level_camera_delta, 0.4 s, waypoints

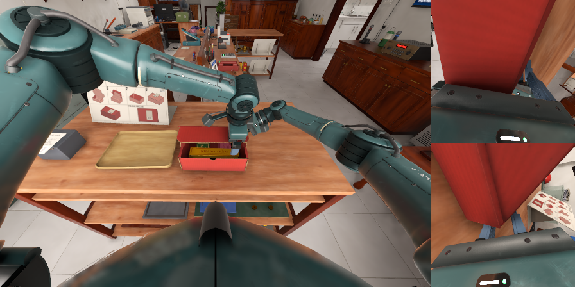R 75 425 489, -85 53 -3, -53 -85 -2, 31. L 61 342 371, 0 93 36, 0 -36 93, 110. Base. Head 0 46. Camera 479, 0 71 70, 100 0 0

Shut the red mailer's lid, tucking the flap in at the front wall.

R500500499500499500500 L500472458498500500500 B500500500 E500500
